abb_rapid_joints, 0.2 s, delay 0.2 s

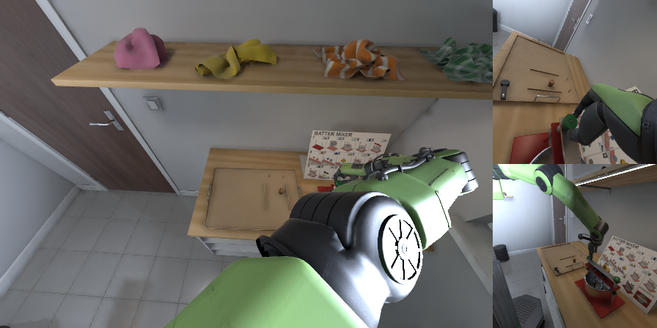R joints -57 70 45 53 60, 123 -661 195, -1 1 -100, 98 21 0, 10, tips 13 29 124, 16 64 125, 6 45 69, -10 41 61. Torso joints 928. Base. Head -41 53. Camera 107 -51 875, 46 -40 -80, -65 -76 0
MoveAbsJ [-56.7,70.0,44.8,53.2,60.2], vmax, fine, tool0;
g_MoveTo 10.2;
Set_thumb [12.9,29.1,123.9];
Set_index [15.8,64.2,124.9];
Set_middle [6.1,44.6,68.9];
Set_ring [-9.9,41.0,61.2];
Set_torso [927.8];
Set_base [0.0,0.0,0.0];
Set_head [-40.8,52.7];

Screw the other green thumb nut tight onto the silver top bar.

MoveAbsJ [-56.6,70.0,44.8,53.3,60.3], vmax, fine, tool0;
g_MoveTo 17.9;
Set_thumb [9.1,24.4,124.0];
Set_index [21.0,68.8,124.9];
Set_middle [6.1,44.6,68.1];
Set_ring [-9.9,41.0,61.3];
